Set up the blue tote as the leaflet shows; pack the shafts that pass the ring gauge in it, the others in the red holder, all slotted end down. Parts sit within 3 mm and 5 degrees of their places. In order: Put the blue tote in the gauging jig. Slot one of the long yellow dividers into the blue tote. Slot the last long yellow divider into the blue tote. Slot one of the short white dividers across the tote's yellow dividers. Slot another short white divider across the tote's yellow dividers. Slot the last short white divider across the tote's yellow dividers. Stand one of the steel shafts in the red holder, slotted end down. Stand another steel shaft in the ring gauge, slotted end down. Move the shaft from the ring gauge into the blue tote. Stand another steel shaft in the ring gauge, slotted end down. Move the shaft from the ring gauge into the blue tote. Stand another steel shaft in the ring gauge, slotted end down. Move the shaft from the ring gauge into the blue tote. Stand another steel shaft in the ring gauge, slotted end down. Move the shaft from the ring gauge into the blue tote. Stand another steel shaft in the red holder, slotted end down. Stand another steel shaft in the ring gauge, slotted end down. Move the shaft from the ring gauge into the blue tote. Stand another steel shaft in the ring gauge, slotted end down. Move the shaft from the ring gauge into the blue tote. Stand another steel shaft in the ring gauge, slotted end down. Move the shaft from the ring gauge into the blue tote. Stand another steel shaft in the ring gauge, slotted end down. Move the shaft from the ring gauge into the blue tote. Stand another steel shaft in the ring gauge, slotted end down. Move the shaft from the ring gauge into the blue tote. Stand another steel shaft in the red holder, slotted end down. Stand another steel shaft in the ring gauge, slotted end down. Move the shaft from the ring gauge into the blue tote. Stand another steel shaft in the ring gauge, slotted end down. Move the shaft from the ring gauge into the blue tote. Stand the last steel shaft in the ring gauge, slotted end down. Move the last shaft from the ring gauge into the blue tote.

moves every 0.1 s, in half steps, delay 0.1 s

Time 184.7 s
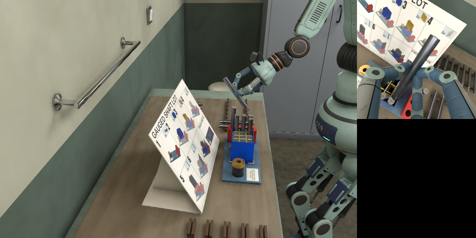C528 R548618525417556490501518598008t500479646i505505643m494505643e645513555

R497546384513512547500
R500564390520518548500
R504582402523522548500
R505592418523522548500
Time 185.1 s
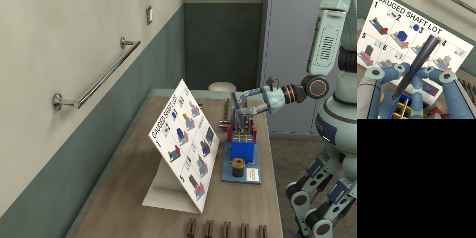C528 R547626500403526503506510599008t500479646i505505643m494505643e626529526

R507584450517514534500
R506566477510506516500
R501534496
hold
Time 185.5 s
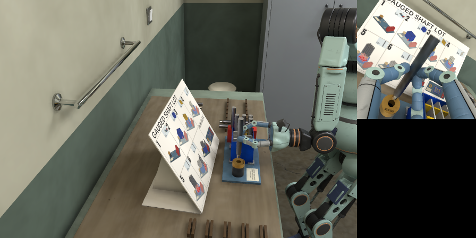C528 R548642488401500516516500599008t500479646i504505643m494505643e618558501

R500500500500500500500
hold
hold
R500502503499500496500
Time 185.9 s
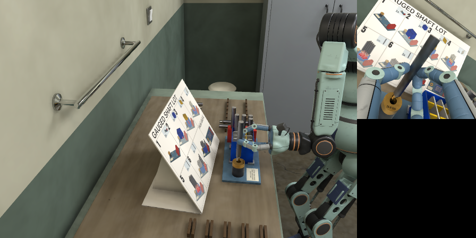C528 R548644488401500517517500599008t500479646i504505643m494505643e618560500

R500506503
R501510501499500496500
R500514500
R500510500500500500500
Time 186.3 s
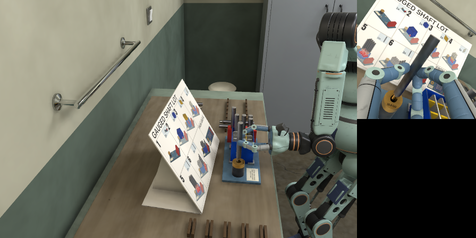C528 R548645489401503517517500599008t500479646i504505643m494505643e618560500

hold
hold
hold
R501504501500500506500
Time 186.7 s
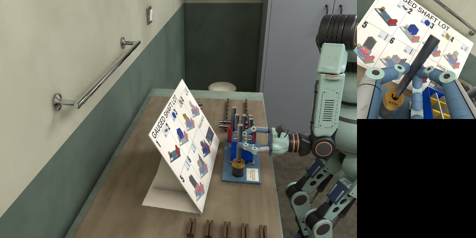C528 R548647489401503517517500599008t500479646i504505643m494505643e617561500

R503510500501500510500
R501514499501500510500
R503512500501500510500
R506510500501500510500
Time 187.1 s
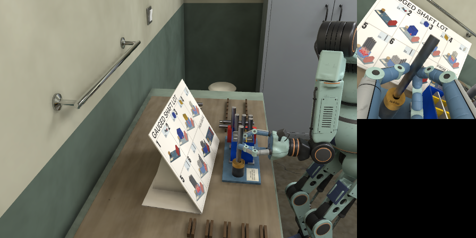C528 R548649489401497517517500599008t500479646i504505643m494505643e616565498

R510506499501500513500
R510506499503500511500
R508506497501500510500
R507506499501500507500
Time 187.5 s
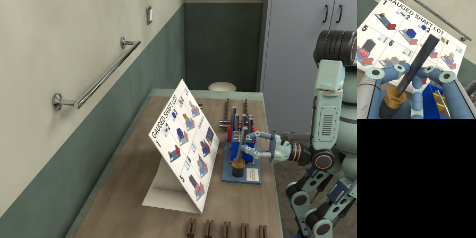C528 R550650489402488517517500599008t500479646i505505643m494505642e615571496

R506506500
R503506500500500497500
R499504501499500490500
R494502503497500483500
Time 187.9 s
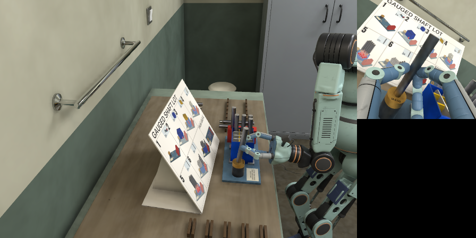C528 R550650488402487517517501599007t500479646i505505643m495505642e615573495

R492502503497500480500
R489502503499500482500
R492502503499500484500
R496502501
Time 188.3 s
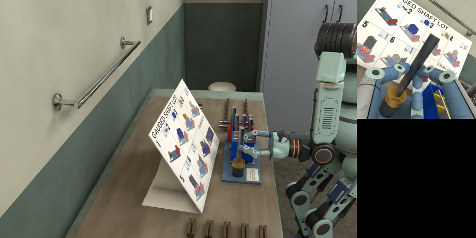C528 R548650489401499517517501599007t500479646i505505643m495505642e616566498

R499504501501500496500
hold
hold
R499478501
R497450503501498499500
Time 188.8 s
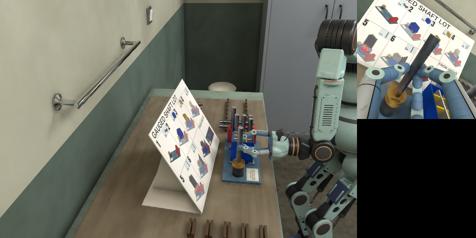C528 R548650489401501517517500599007t500479646i505505643m495505642e616564498

R494426508501482501500
R493420518503466503500
R490430527506456503500
R489448531504450501500
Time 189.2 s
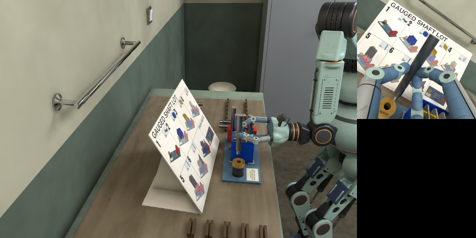C528 R547636490400501504504499600008t500479646i505505643m494505643e617551508

R490462533501450501500
R493468535497452503500
R496470538494452503500
R500470540496454501500
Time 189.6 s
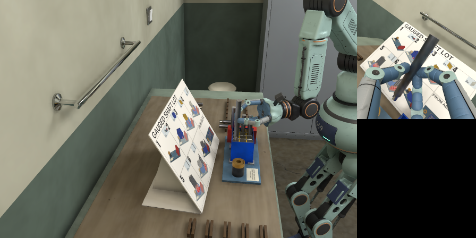C528 R545626496405499468469497595008t500479646i505505643m494505643e612541527

R504472541496456501500
R509474545494458503500
R517474554496458504500
R528472562499458504500
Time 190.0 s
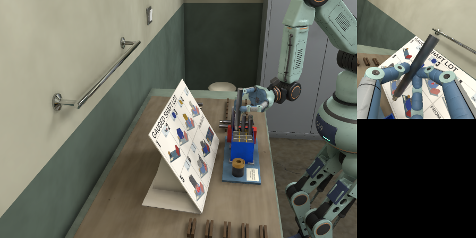C528 R546620504420496440440499580008t500479646i505505643m494505643e607536546

R543474573501458504500
R554478582504460501500
R557492590506466497500
R550510592506472494500
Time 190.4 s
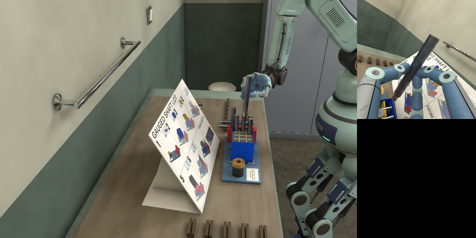C528 R556615519442496419419497558007t500479646i505505643m494505643e609532566

R521538586504474496500
R490564575506476497500
R468586555504478496500
R462594535503482497500
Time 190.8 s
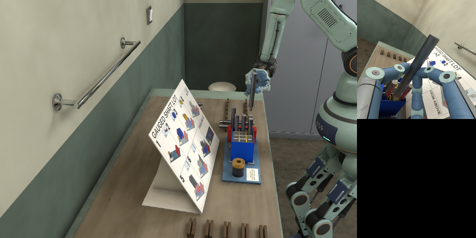C528 R561623537458501409409497541007t500479646i505505643m494505643e606538582

R475584517500490497500
R490560507
R499532501500500497500
hold
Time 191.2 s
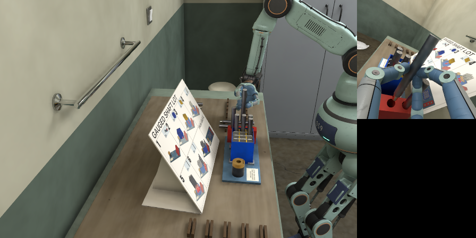C528 R556640542467502406406499533007t500479646i505505643m494505643e594554589

hold
hold
R501502504496502501500
R503506508490502504500
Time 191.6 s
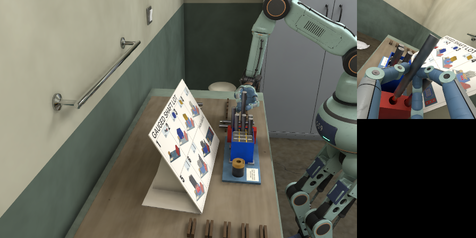C528 R556641542467503406406500533007t500479646i505505643m494505643e594555589

R501514507492500503500
R501520501
R501514499
hold
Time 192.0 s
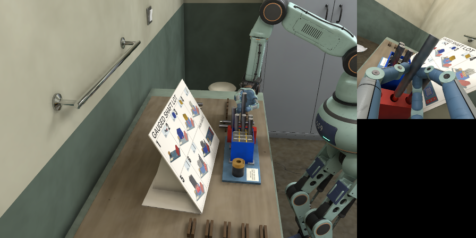C528 R557644543467498406406500534007t500479646i505505643m494505643e591561591

hold
R499506496508500497500
R497512494514500494500
R497510492514500494500
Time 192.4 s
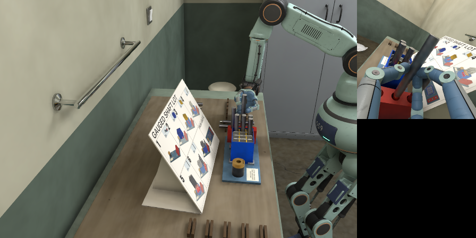C528 R556646543466500406406500534007t500479646i505505643m494505643e592560590

R497506492513500496500
R499506493510500499500
R497504494504500499500
R500504500496500501500
